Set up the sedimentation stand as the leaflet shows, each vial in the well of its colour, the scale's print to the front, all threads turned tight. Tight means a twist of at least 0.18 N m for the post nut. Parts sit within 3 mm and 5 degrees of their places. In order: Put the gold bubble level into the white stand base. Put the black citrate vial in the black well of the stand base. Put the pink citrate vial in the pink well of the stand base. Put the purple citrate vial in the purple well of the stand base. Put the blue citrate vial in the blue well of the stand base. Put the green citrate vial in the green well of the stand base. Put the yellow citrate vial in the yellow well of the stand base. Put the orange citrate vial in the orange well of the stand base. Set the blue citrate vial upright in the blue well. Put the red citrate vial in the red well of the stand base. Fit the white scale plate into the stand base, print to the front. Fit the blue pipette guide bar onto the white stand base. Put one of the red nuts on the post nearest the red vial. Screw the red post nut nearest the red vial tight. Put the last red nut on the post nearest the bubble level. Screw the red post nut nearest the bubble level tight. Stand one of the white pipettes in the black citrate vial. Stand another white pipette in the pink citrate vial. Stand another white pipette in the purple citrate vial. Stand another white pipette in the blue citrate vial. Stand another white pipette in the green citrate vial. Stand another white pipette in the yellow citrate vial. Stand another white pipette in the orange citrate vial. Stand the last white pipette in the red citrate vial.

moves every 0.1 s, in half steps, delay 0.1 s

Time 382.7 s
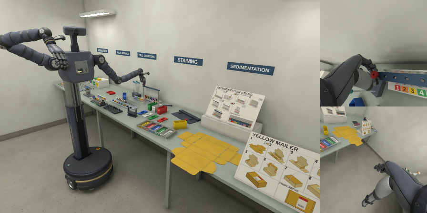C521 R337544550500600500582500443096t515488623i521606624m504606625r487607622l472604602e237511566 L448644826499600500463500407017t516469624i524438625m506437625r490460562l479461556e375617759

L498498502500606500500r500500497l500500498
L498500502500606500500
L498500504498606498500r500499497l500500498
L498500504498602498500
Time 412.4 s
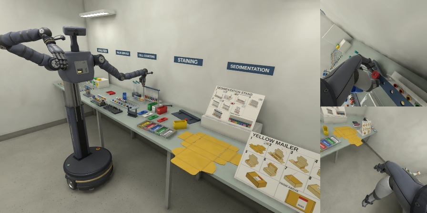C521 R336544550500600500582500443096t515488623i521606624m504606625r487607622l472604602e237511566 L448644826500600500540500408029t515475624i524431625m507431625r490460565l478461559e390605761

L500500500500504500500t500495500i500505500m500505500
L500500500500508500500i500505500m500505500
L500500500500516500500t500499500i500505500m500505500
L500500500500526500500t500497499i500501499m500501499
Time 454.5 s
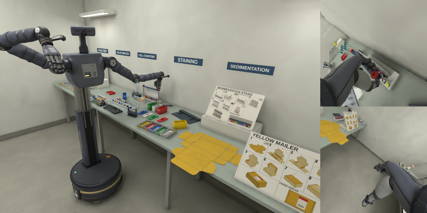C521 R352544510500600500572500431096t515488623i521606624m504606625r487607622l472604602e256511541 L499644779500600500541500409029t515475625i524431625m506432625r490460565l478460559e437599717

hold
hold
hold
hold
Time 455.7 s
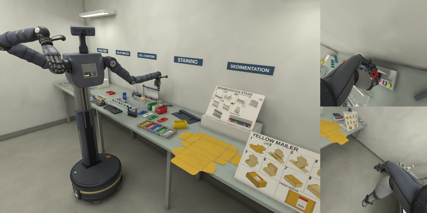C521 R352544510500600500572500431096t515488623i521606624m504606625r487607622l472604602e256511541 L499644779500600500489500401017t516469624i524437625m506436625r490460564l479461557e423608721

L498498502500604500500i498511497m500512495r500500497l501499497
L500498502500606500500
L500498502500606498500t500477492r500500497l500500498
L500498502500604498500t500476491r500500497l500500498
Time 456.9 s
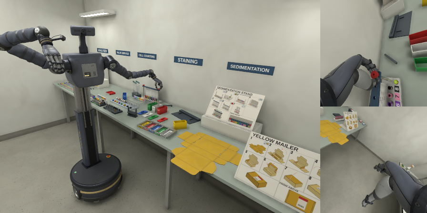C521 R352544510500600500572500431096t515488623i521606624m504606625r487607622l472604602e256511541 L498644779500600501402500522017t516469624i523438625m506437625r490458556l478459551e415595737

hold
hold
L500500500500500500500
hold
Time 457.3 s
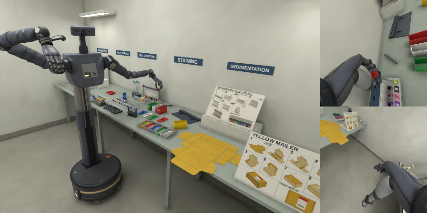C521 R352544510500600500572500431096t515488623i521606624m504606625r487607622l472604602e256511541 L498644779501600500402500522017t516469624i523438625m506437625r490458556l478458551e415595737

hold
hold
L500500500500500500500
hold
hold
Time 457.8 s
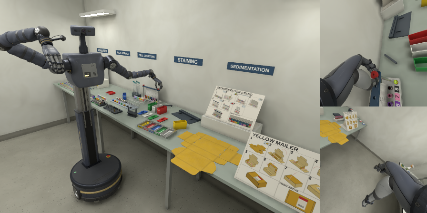C521 R352544510500600500572500431096t515488623i521606624m504606625r487607622l472604602e256511541 L498644779501600501403501523017t515469624i523438625m506437625r490458556l478458551e415596737

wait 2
L502498502498496502500t499487496i499506498m500507497
L504498502498490502500t500499500i500501500m500501500
L504498500500476500500t500501500i500499500m500499500
L502498500500460500500t500502500i500497500m500497500
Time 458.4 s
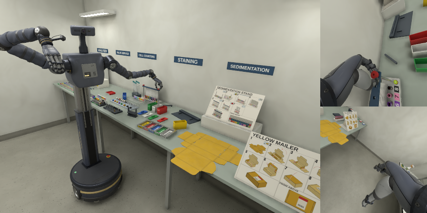C521 R352544510500600500572500431096t515488623i521606624m504606625r487607622l472604602e256511541 L498644779500600500401500517020t515471625i524437625m506436625r490458556l478458551e413597736

L500500500500440500500t500502499i500496500m500496500
L500500500500422500500i500496500
L500500498500412500500m500498500
L500500498498406500500t500502500r500500503l500501504
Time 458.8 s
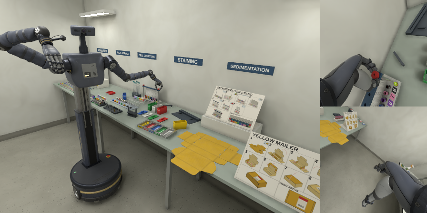C521 R352544510500600500572500431096t515488623i521606624m504606625r487607622l472604602e256511541 L498644779500600501405500470026t515474624i524433625m506432625r490458556l478458551e407605733

L502502498498400500500i500499500m500499500r500501504l500501503
L502502500500396500500t500501501r500502507l501502505
L502502500500394500500l500500503
L500500500500394502500r500500504l500500503
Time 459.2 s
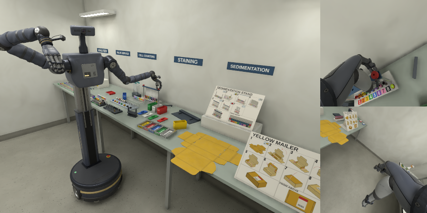C521 R352544510500600500572500431096t515488623i521606624m504606625r487607622l472604602e256511541 L498644779500600500450500413029t515475624i524432625m506431625r490460562l478460555e414609726

L500500500500394502500r500500502l500500502
L500500500500394502500r500500502
L500498500500416502500l501500501
L498498500500446502500r500500501l501500501
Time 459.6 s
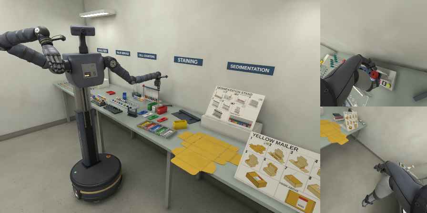C521 R352544510500600500572500431096t515488623i521606624m504606625r487607622l472604602e256511541 L499644779501600500524500403029t515475625i524432625m506431625r490460565l478460558e433601719

L496500502500472502500
Ll500501501
L498500500498498500500
hold
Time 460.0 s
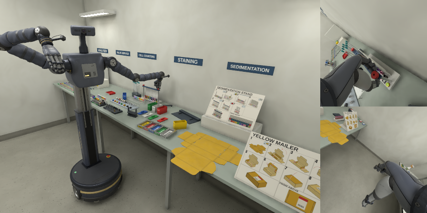C521 R352544510500600500572500431096t515488623i521606624m504606625r487607622l472604602e256511541 L498644779500600500541500409029t515475625i524432625m506431625r490460566l479461559e437598718

Lt500497500i500502500m500502500
L500500500500504500500t500494500i500504500m500505500
L500500500500508500500t500494500i500504500
L498500500500516500500t500495500i500504500m500505500
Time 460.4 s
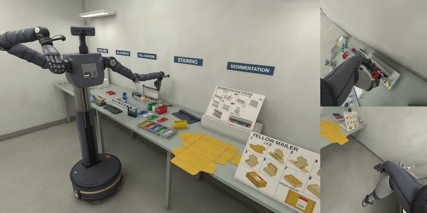C521 R352544510500600500572500431096t515488623i521606624m504606625r487607622l472604602e256511541 L498644779500600500540500408022t515472625i524434625m506435625r490460566l478461559e436599719

L498500500500526500500t500500499i500504500m500504500
L498500500500544500500t501491497i499503499m500503498r500500499
L500502500500564500500t501481494i499507498m500507497r500500497l501499498
L500500500500582500500t502473490i498512496m499510495
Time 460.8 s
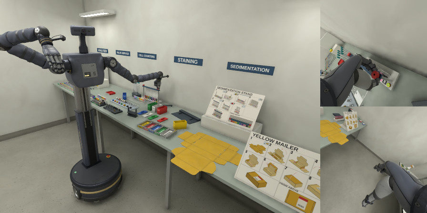C521 R352544510500600500572500431096t515488623i521606624m504606625r487607622l472604602e256511541 L498644779500600500515500401019t515470624i523436625m506437625r490460565l478461559e427605721

L500500500500596498500r500500497l501499497e417528533
L500500502500604498500t502477492r500500497
L500500502500606500500l500500498
L500500502500604500500t502476491i498513496r500500497l500500498
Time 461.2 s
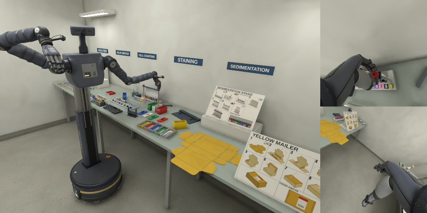C521 R352544510500600500572500431096t515488623i521606624m504606625r487607622l472604602e256511541 L498644779500600500446500416017t515468624i523436625m505438624r490460562l479460556e411609728

L502500500500604500500l500500498
L502500500500602498500r500499497l500499498
L502500502498598498500
L502498502498588498500r500499498l500499498
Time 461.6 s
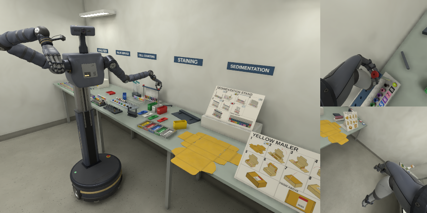C521 R352544510500600500572500431096t515488623i521606624m504606625r487607622l472604602e256511541 L498644779500600500403500476017t515468624i523436625m505438624r490459558l478459553e408601735

L502498500500574500500
L502498498500550500500
L502498498500524500500t500476491r500499499l500499499
hold
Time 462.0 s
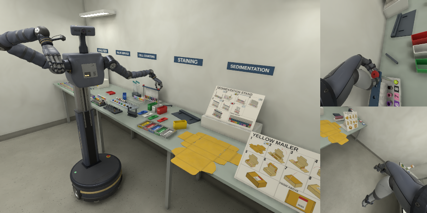C521 R352544510500600500572500431096t515488623i521606624m504606625r487607622l472604602e256511541 L498644779500600500402500522017t516469624i523436625m505438624r490459557l478459552e415594737

hold
L502498498500496500500t500483494i499509497m501507497
L502498498500490500500t500495499i500503499m500502499
L502498500500478500500t500501500i500499500m500499500
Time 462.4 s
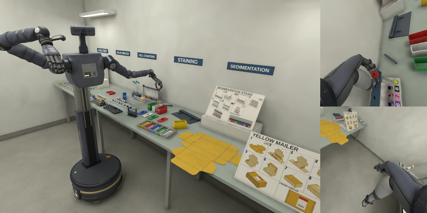C521 R352544510500600500572500431096t515488623i521606624m504606625r487607622l472604602e256511541 L498644779500600501402500521017t515469624i524436625m506438624r490458556l478458551e414595737

L500498500500462500500t501502500i500497500m499498500
L500500498500440500500t501502500i500496500m500496500
L500502498500422500500t501502499i500496500m500496500
L500502498498412500500e478542478
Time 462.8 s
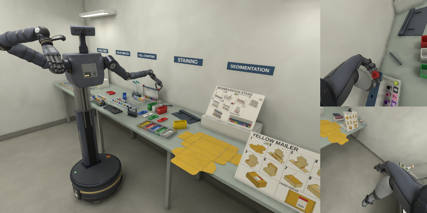C521 R352544510500600500572500431096t515488623i521606624m504606625r487607622l472604602e256511541 L498644779500600501401500486024t515473625i524433625m505435624r490458556l478458551e407602735

L500500500498406500500t500502500r500501502l500501501
L502500500500400500500m500499500r500501504l501503503
L502500500500396500500m501498501l500501503
L500502500500394500500r500501506l501501505
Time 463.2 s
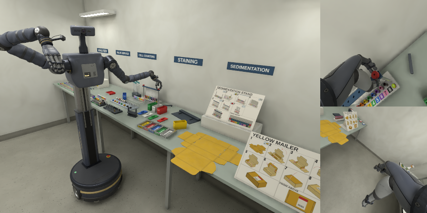C521 R352544510500600500572500431096t515488623i521606624m504606625r487607622l472604602e256511541 L498644779500600500433500425028t516475624i524431625m505433625r490459559l478460553e410608729

L500500500500394502500t499500500
L500500500500394502500r500500504l500500503
L500500500500394502500r500500502l500500502
L498500500500416502500r500500502
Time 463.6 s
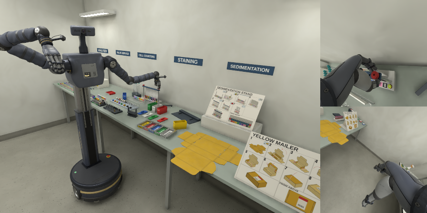C521 R352544510500600500572500431096t515488623i521606624m504606625r487607622l472604602e256511541 L499644779501600500505500400029t515475624i524431625m506431625r490460565l478460558e428604721

L498500500498444502500
L496500500498472502500l500501501
L496498500500490502500
L498500500
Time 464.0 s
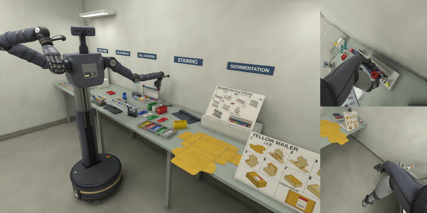C521 R352544510500600500572500431096t515488623i521606624m504606625r487607622l472604602e256511541 L498644779500600500540500408029t515475624i524431625m506431625r490460566l478461559e436598719

hold
Lt500498500i500502500m500503500
L500500500500504500500t500495500i500505500m500505500
L500500500500506500500m500505500
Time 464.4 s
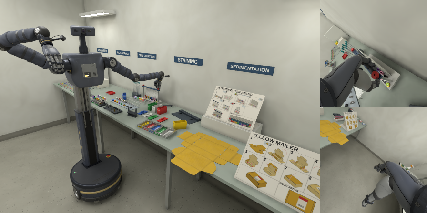C521 R352544510500600500572500431096t515488623i521606624m504606625r487607622l472604602e256511541 L498644779500600500540500408027t515474624i524432625m506433625r490460566l478461559e436598719

L500500500500514500500t500496500i500505500m500505500
L500500500500526500500t500498500i500501500m500501500
L498502500498546500500t501489497i499504498m500506497r500500498l501500499
L500502500498564500500t502480493i499509497m500510495r500500497l501499497e434536522
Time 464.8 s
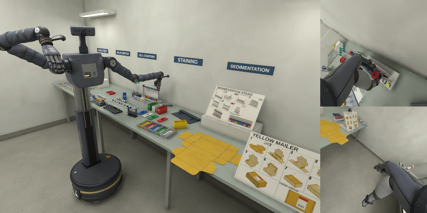C521 R352544510500600500572500431096t515488623i521606624m504606625r487607622l472604602e256511541 L498644779500600500525500403020t516471625i524436625m506436626r490460566l478461559e430603721

L498500500500582500500t501478492i499510497m499511495
L498500500500596498500t501477492i499510497m499511495r500500497l501500497
L498500500500604498500t500480493i498508497m499510496r500500497l500500498
L500500502500606500500t500478492i498510497m500511495l500500498
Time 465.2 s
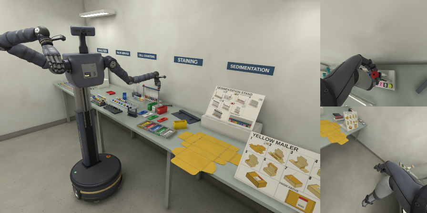C521 R352544510500600500572500431096t515488623i521606624m504606625r487607622l472604602e256511541 L498644779500600500463500407017t517469624i524438625m506437625r491460562l479461556e413609727

L500500502500604500500r500500497l500500498
L500498502500600498500l500499498
L500500502498598498500t499478492r499499497l500499498
L500500502498596498500
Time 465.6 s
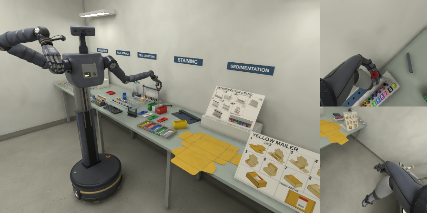C521 R352544510500600500572500431096t515488623i521606624m504606625r487607622l472604602e256511541 L498644779499600500409500458017t517469624i523438625m506437625r491460559l479460553e407604734

L500498502500588498500
L502498500500576498500r500499499l500499499
L502498500500554500500
L502498500498526500500
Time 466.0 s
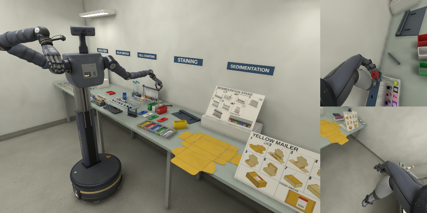C521 R352544510500600500572500431096t515488623i521606624m504606625r487607622l472604602e256511541 L498644779500600501402500517017t517469624i523438625m506437625r490459557l478459552e414595738

Lt498478491r500499499l500500499
hold
hold
L502498500500496500500t499489497i499505499m500506498
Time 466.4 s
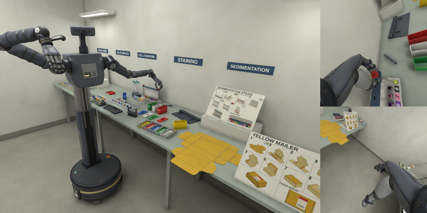C521 R352544510500600500572500431096t515488623i521606624m504606625r487607622l472604602e256511541 L498644779500600500403500524017t516469624i523438625m506437625r490458556l478458551e415594738

L502498500500490500500t501500500i500500501m500501500l500500501
L502498500500476500500t500501500i500498500m500499500
L500500500498460502500t500502500i500497500m500497500
L500500500498440502500t500502500i500496500m500496500
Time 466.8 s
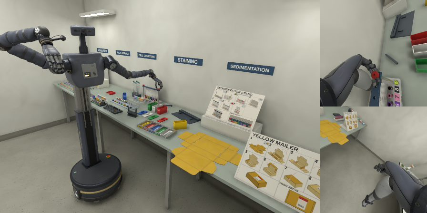C521 R352544510500600500572500431096t515488623i521606624m504606625r487607622l472604602e256511541 L498644779500600501401500512021t516472624i524436625m506436625r490458556l478458552e411597737

L500500500500422500500t500502500i500497500
L500500498500412500500t500502500r500501501
L500500498500406500500i500499500r500501502l501501503
L502500500500400500500t499501500i500499500m500499500r500502506l500501503
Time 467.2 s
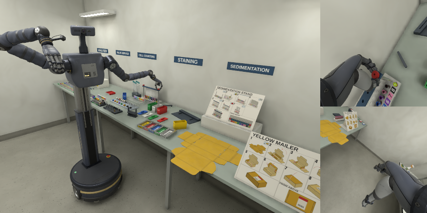C521 R352544510500600500572500431096t515488623i521606624m504606625r487607622l472604602e256511541 L498644779500600500410500456027t516474624i524433625m506432625r490458557l478459552e405604734

L502502500500396500500t499501500i500499500r500501505l501502505
L502500500500394500500i500499500l500500503
L502500500500394500500r500500502l500500502
L502500500500394502500r500500502l500500502
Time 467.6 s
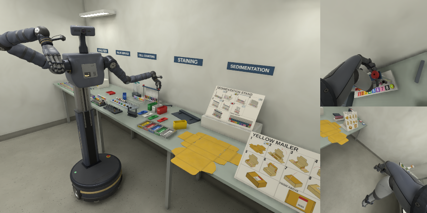C521 R352544510500600500572500431096t515488623i521606624m504606625r487607622l472604602e256511541 L498644779500600500457500410028t515475624i524432625m506431625r490460562l478460557e412607728

L500500500500394502500r500500502
L498500500500416502500r500500502
L498498500500444502500r500500502l501500501
L498498500498472502500
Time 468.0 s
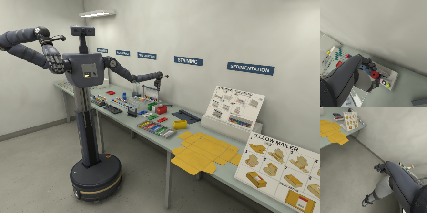C521 R352544510500600500572500431096t515488623i521606624m504606625r487607622l472604602e256511541 L499644779500600501531500405029t515475624i524432625m506431625r490460565l478460559e433599721

L498498500498490500500l501501501
L498500500
hold
Lt500498500i500503500m500503500
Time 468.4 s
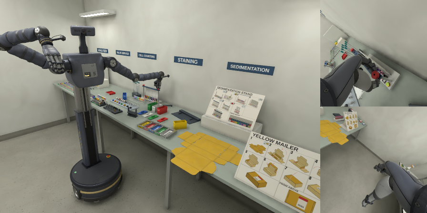C521 R352544510500600500572500431096t515488623i521606624m504606625r487607622l472604602e256511541 L498644779500600500539500408029t515475624i524432625m506431625r490460566l479461560e435598720

L500500500500504500500t500496500i500505500m500505500
L500500500500506500500i500505500m500505500
L500500500500516500500t500496500i500505500m500505500
L500500500500526500500t500497499i500502499m500502499
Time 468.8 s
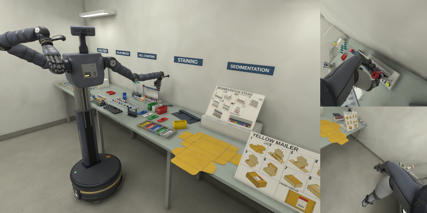C521 R352544510500600500572500431096t515488623i521606624m504606625r487607622l472604602e256511541 L498644779500600500536500407021t515472624i524436626m506436626r490460566l479461560e433599721

L500500500500544500500t501487496i499506497m500506497r500500498l500500498
L500502500500564500500t502478492i498511496m500509495r500500497l500500497
L500500500500584500500t502477492i498512496m499510495r500500497l501500497
L500498500500598500500i498512496m499510496r500500497l501499497e415524533
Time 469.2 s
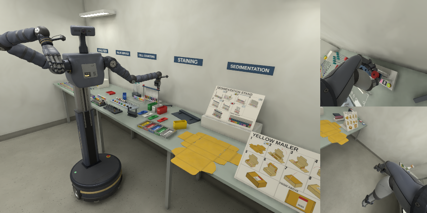C521 R352544510500600500572500431096t515488623i521606624m504606625r487607622l472604602e256511541 L498644779500600500498500400018t516470623i523437625m506438624r490460564l479461557e421606724

L500500500500604500500i498513496r500500497
L500500500500604498500r500500497l500500498
L500498500500602498500t501478492r500500497l500500498
L500498500500600500500
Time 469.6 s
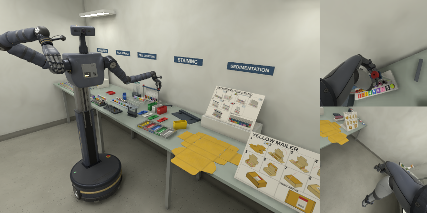C521 R352544510500600500572500431096t515488623i521606624m504606625r487607622l472604602e256511541 L498644779500600500430500429017t516470624i523437625m505438624r490460560l479461554e407606732

L500500500500598500500r500499497l500499498
L500500500500598500500
L500498500498590498500
L500498500498576500500r499499499l500499499
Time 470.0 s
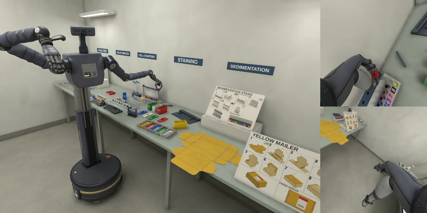C521 R352544510500600500572500431096t515488623i521606624m504606625r487607622l472604602e256511541 L498644779500600501400500493017t516469624i523437625m505439624r491459557l479460552e409598737

L502498498500554500500
L502498498500526500500
Lt500477492r500498499l500499499
hold
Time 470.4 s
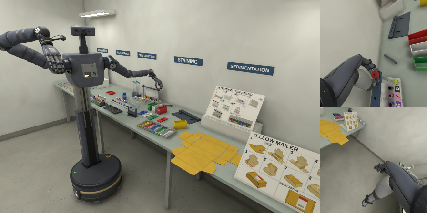C521 R352544510500600500572500431096t515488623i521606624m504606625r487607622l472604602e256511541 L498644779500600500403500525017t516470624i523437625m505439624r490458556l478459551e415593738

hold
L500498498500496500500t500488496i499506498m500504498
L500498498500492500500t501500500i500499500m500501500r500501500l500500501
L500498500500478500500t500501500i500498500m500499500e478510504
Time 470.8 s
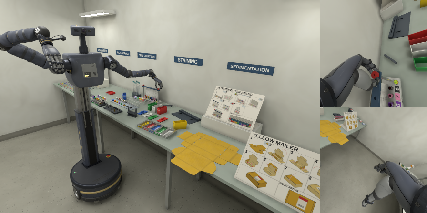C521 R352544510500600500572500431096t515488623i521606624m504606625r487607622l472604602e256511541 L498644779500600500402500522019t516471624i523436625m505438625r490457556l478458551e414594738

L500500500500460500500t500502500i500497500m500498500
L498500498500440500500t500502500i500496500m500496500
L498500498500424500500
L500500498498414500500m500497500r500500501l501501500
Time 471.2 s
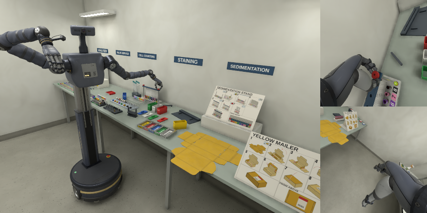C521 R352544510500600500572500431096t515488623i521606624m504606625r487607622l472604602e256511541 L498644779500600501402500481026t516474624i523432625m505435625r490458556l478458551e405599738

L502502500498410500500t500501500m500498500r500502503l501502502
L502502500500404500500m501498500r500501506l500501503
L500502500500398500500t499501500r500501504l500502505
L500500500500394500500l500501503
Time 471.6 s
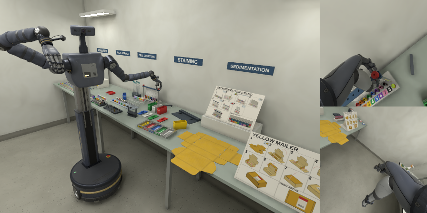C521 R352544510500600500572500431096t515488623i521606624m504606625r487607622l472604602e256511541 L498644779500600500437500422028t516475624i523432625m506432625r490459561l478460555e407604733

L502498500500392502500i501499500m500499500r500500502
L500500500500392502500r500500502l501500502
L500500500500394502500r500500502
L498500500500414502500r500500502
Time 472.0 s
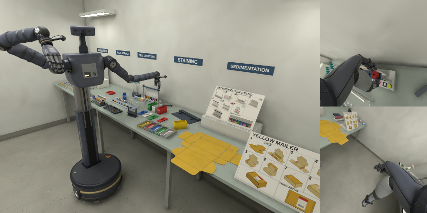C521 R352544510500600500572500431096t515488623i521606624m504606625r487607622l472604602e256511541 L499644779501600500511500401029t515475624i524431625m506431625r490460563l479461558e425602725

L498498500500442502500r500500502l500500502
L496500500500468502500r500500502
hold
hold
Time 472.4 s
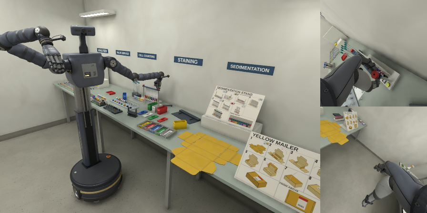C521 R352544510500600500572500431096t515488623i521606624m504606625r487607622l472604602e256511541 L498644779500600501538501408029t515475624i524431625m506431625r490460566l478461560e434597722

L500500500
hold
Lt500499500i500501500m500501500
L500500500498502500500t500496500i500504500m500504500
L500500500498506500500i500504500
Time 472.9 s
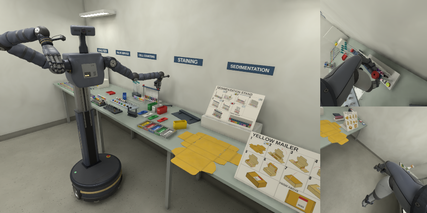C521 R352544510500600500572500431096t515488623i521606624m504606625r487607622l472604602e256511541 L498644779499600500538500407027t515474624i524432625m506433625r490460566l478461560e434597722

L500500500500514500500t500496500i500505500m500504500
L500500500500524500500t500497500i500505500m500504500
L500500500500544498500t500499500m500499500
L500500500500564498500t500494498i499502499m500502499l501500499
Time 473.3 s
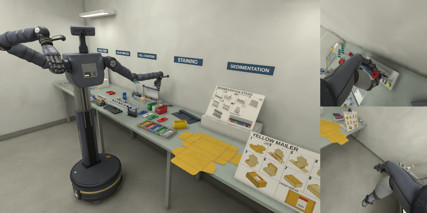C521 R352544510500600500572500431096t515488623i521606624m504606625r487607622l472604602e256511541 L499644779500600500519500402020t515471624i524437626m506435625r490460566l478461560e428601724

L498500500500582500500t501485495i498505498m500508497r500500497l501500497e420530533
L498500500500594500500t501478492i498509496m500511496
L498500500500602500500t501477492i499511497r500500497l501500497
L498498502500604498500t500478492i499510497m499510496r500500497l500500498
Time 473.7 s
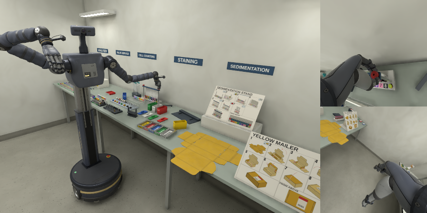C521 R352544510500600500572500431096t515488623i521606624m504606625r487607622l472604602e256511541 L499644779499600500454499411017t516468623i524438625m506436625r490460563l479461557e412605731

L500498502500602498500i498511497m499511496l500500498
L500498502500598498500t500478492r500500497l500500498
L500498502500596498500l500499498
L500500502500594498500r500499497l500499498
